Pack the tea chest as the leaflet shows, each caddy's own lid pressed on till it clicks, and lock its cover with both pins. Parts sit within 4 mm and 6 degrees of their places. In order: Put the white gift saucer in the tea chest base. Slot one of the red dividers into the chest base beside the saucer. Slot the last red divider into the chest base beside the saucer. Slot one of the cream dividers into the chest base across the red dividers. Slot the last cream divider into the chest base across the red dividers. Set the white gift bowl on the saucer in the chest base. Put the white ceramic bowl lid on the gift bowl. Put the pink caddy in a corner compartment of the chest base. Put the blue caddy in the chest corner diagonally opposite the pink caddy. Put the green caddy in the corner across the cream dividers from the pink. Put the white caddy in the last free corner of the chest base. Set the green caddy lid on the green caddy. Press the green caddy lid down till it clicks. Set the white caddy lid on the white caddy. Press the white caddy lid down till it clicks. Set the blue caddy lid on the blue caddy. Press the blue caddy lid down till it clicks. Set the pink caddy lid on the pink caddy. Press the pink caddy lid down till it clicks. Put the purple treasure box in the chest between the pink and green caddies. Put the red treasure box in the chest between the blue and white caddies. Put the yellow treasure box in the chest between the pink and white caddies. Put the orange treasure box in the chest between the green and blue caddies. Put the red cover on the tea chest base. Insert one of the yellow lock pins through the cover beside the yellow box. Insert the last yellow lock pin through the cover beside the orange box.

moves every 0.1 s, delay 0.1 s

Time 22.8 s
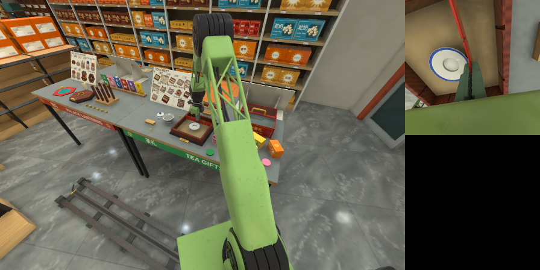C543 R492678475501600499547500589003e509527403 E484543

R500505500
R500504500
R500504500
R500503500
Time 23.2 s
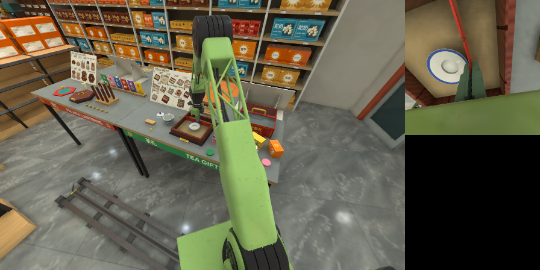C543 R492680475501600499547500589003e508528403 E484543

hold
hold
hold
R500501500500501500510
R500501500500500500508
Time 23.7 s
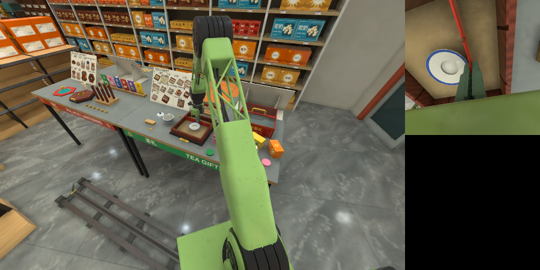C543 R492680475500600500547500589003e509528403 E484543

hold
hold
hold
hold
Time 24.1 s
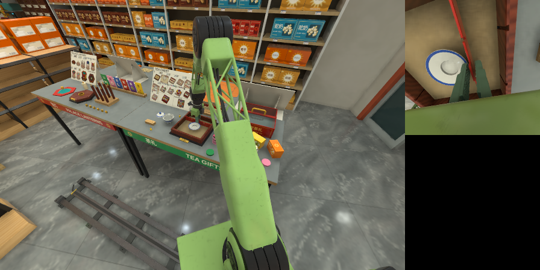C543 R492680475500600500546500589014e509528404 E484543

R500492500
R500482500
R500468500
R502460504500500500504
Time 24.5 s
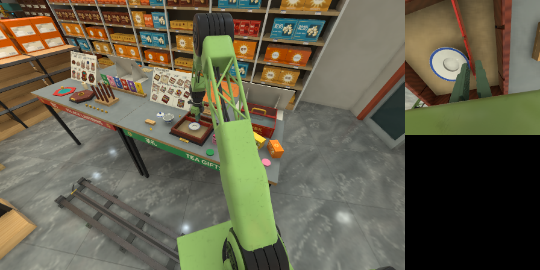C543 R492673475500600500546500589014e509524400 E484543

R509466517
R517481531
R522495541
R523498544500499500500
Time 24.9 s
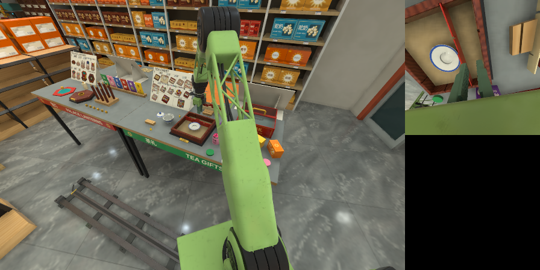C543 R498663486500600500546500589018e514524401 E484543

R524500545
R524501545500499500500
R524501545
R524501545501499500500
